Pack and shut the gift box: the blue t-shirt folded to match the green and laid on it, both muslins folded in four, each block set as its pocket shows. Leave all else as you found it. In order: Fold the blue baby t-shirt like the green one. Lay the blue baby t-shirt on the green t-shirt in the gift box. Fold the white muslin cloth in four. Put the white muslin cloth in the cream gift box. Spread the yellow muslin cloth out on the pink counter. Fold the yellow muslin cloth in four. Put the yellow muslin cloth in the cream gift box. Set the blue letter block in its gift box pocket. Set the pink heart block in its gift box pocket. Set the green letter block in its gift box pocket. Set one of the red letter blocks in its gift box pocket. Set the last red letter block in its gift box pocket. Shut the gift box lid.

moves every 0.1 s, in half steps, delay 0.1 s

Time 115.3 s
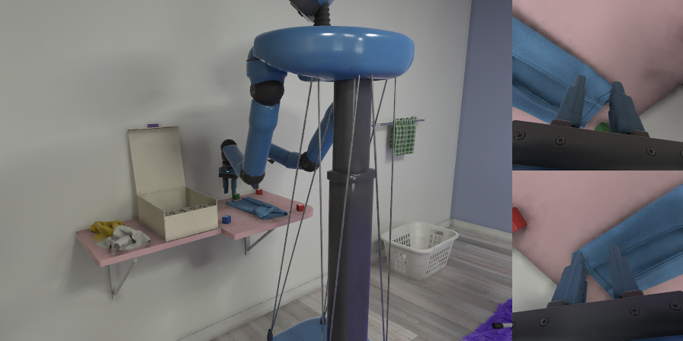C512 R495622710498600501529502404030e561576659 L465622685499600503411498546032e496578607

R483508512498476499500 L494510526497532500500
R484510513500478500500 L494510526497530500500
R486510511500480500500 L495510525500526500500
R486510511500480500500 L496510520500524500500
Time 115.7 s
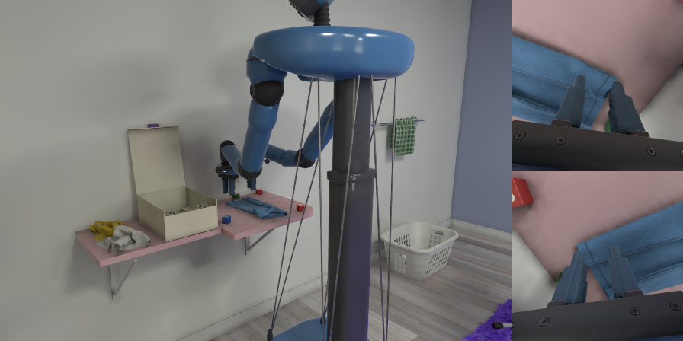C512 R491624713499600500545501411030e557573662 L463624691500600501425499566032e494573614

R488512508498482499500 L496512517500520500500
R491512505500486500500 L497510513499516502500
R493512502500490500500 L497510510500514500500
R493512502500492500500 L499512507500510500500
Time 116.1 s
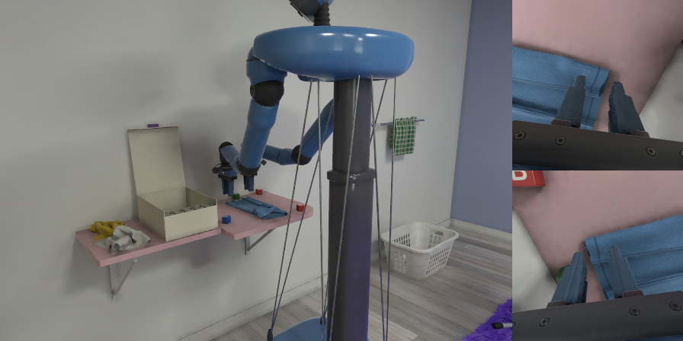C512 R488627716500600499556499417030e554570665 L462627695500600500435500576032e493571618

R496514502500494500500 L499516504500506500500
R498518499502496501500 L500518503500504500500
R498518499502496501500 L500518500500504500500
R500516497 L501516498
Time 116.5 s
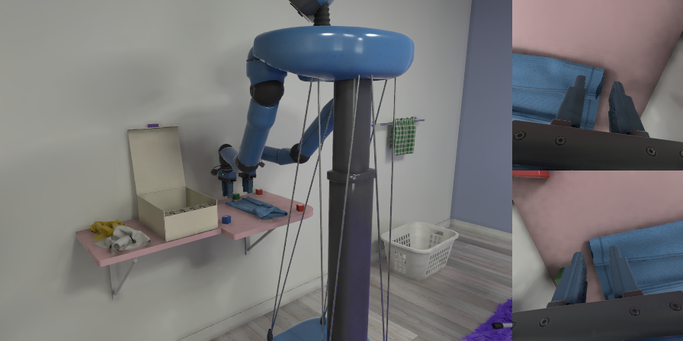C512 R487631716500600500559500419030e553569665 L462631697500600499439501579032e492569619

R501506498
hold
hold
hold
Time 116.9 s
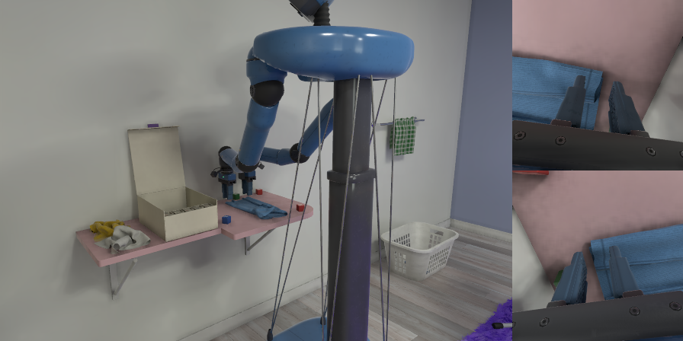C512 R486632717500600500560500420030e552569666 L461632697500600499440501580032e492569620

R503506497 L504506495
R504512495 L504512495
R504514495 L504514495
R505516494 L504516495
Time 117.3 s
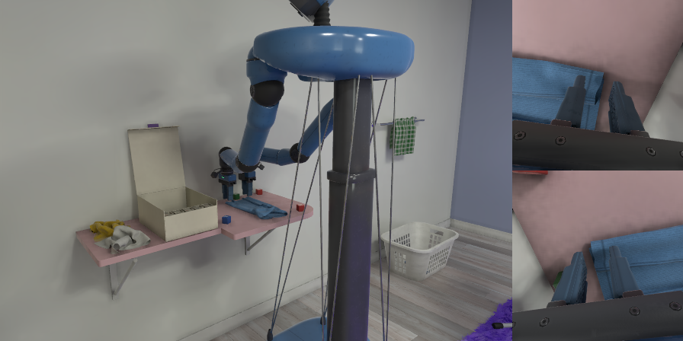C512 R486634717500600500560500420030e552569666 L462634697500600499439501580032e492569620

R505516494 L505518494
R504518495 L504516495
R504516495 L504514495
R504512495 L504512495
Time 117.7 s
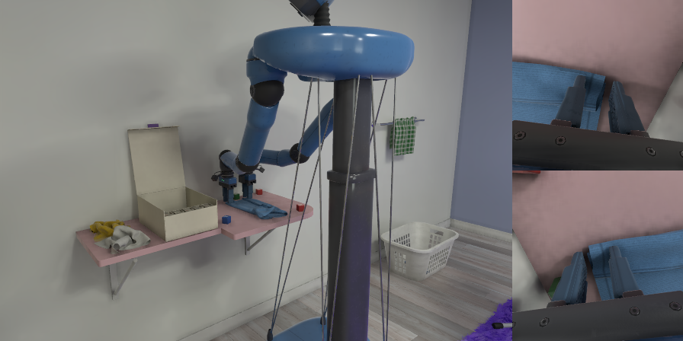C512 R486638716500600500560500420030e552569666 L462638697500600499439501580032e492569620

L504508495
R505502497
hold
hold
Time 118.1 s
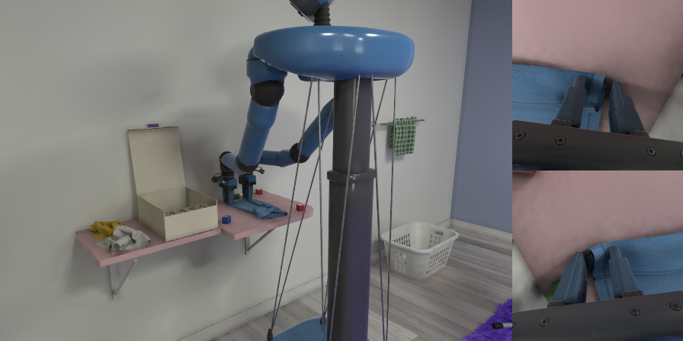C512 R486639716500600500560500420030e552569666 L462639697500600499439501580031e492569620

R504502495500498500497 L502502494500500500496
hold
hold
hold
R505504497500502500495 L502502494502500501495
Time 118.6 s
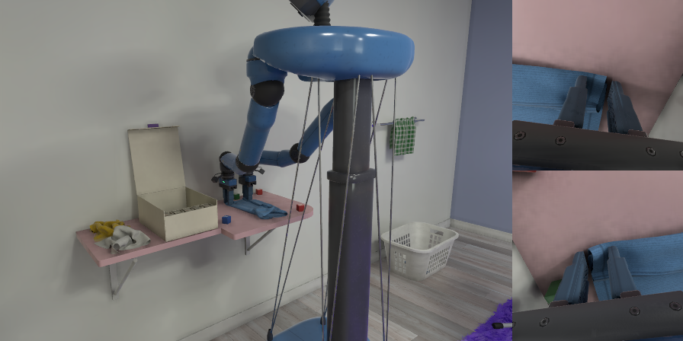C512 R487639716500600500561500420027e552569665 L462639697500600499440501580027e492569620

R507504495 L504502493
R506502492501500498495 L505502494500500500495
R506502492 L506502492
R506504492500500500496 L505502491500500500496
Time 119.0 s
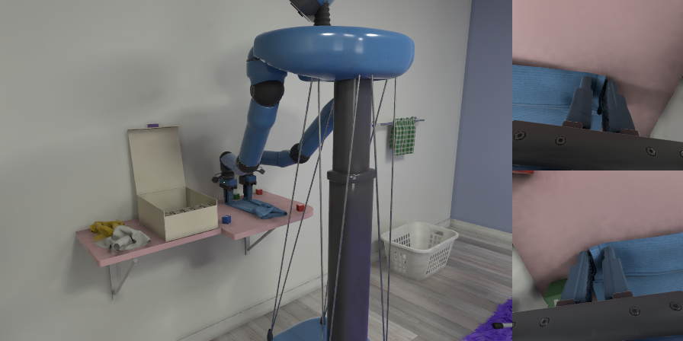C512 R487639715501600500560500420017e553569665 L463639696500600500439500580018e493570619

R509504492 L505502491
R509502492500500500496 L505502491500500500496
R508504494 L506504492
R506504492500500500497 L506504492500500500497
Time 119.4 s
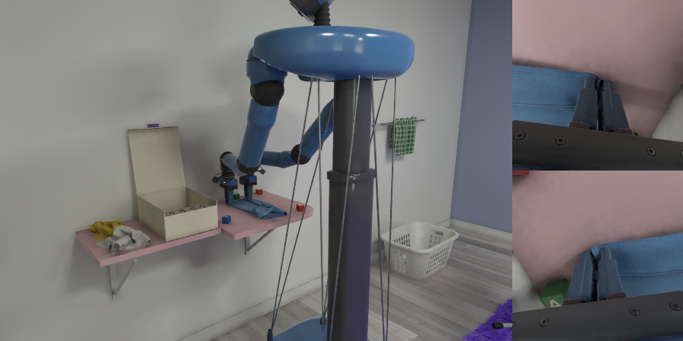C512 R488639715500600500560500420009e554570664 L463639695500600500439500580009e493571618

L505502491
R505504494500500500503 L504504493500500500503
hold
hold
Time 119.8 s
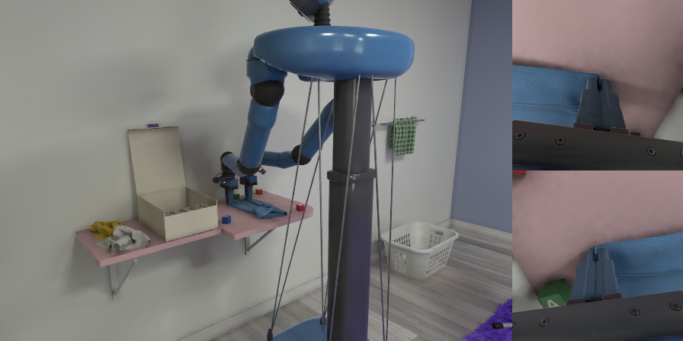C512 R488639714500600500560500420004e554571664 L464639695500600500440500580005e493571617

R505504497500500500497 L502502494499500502497
hold
L504504493
R505504494500500500504 L504504493498500499504
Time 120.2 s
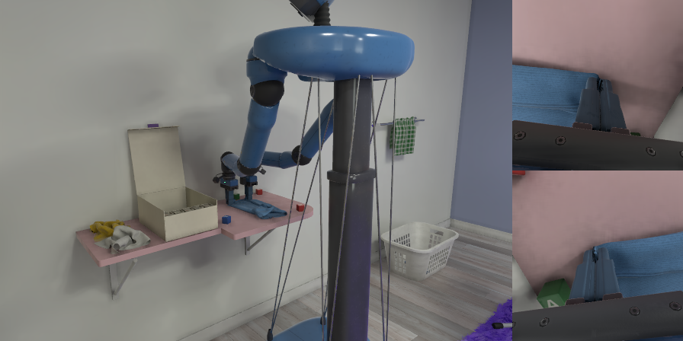C512 R488639714500600500560500420005e554571664 L464639695500600500440500580004e494572617

L504502495498500499504
R505504497501500498504
hold
hold
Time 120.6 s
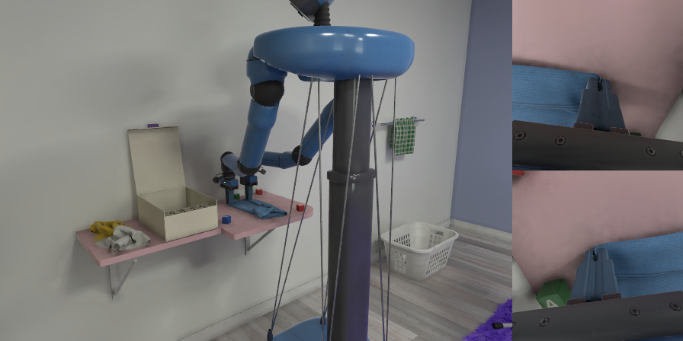C512 R488639714500600500560500420003e554571663 L464639695500600500440500580004e493571617

hold
hold
L502504494
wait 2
R505498497 L502498494502500501500
R505490494502500501500 L504490493
R506484492503500503500 L504484493503500503500
R506480492503500503500 L502478494505500504500
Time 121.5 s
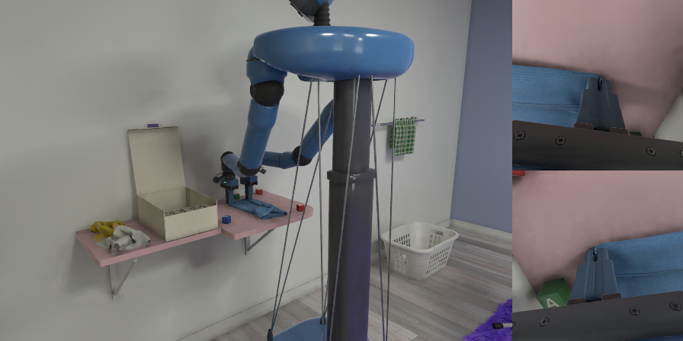C512 R488637713499600501560501420003e556573662 L464637694499600501440499580004e494573615

R506478492505500504500 L504478493505500504500
R508476491505500504500 L505476494503500503500
R509474489505500504500 L508474491503500503500
R510472488505500504500 L510472488505500504500
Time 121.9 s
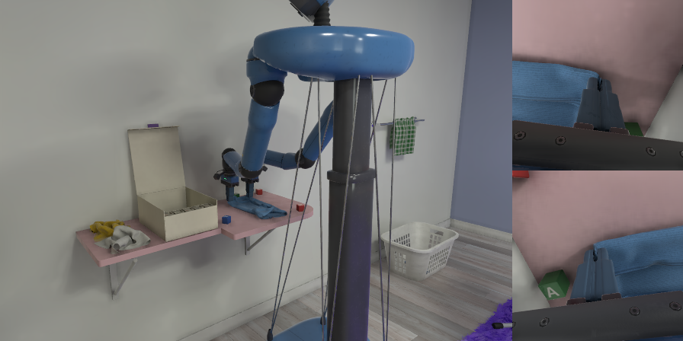C512 R489632712497600504560505420003e559575659 L465632693497600504440495580004e496575612

R511468483505500504500 L513468485506500505500
R515464479507500504500 L515464479506500505500
R516464477507500504500 L516464477506500505500
R517466476506500505500 L517466476506500505500
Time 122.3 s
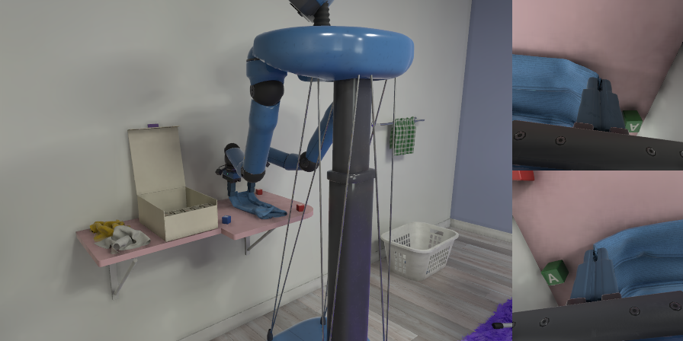C512 R492625709494599509560511420003e564579655 L467625690493599509440489579004e499579606

R520470475506500505500 L519470474506500505500
R520472475508500506500 L522472474506500505500
R520476472508498506500 L523476472508500506500
R521478471509498505500 L521478471509500508500
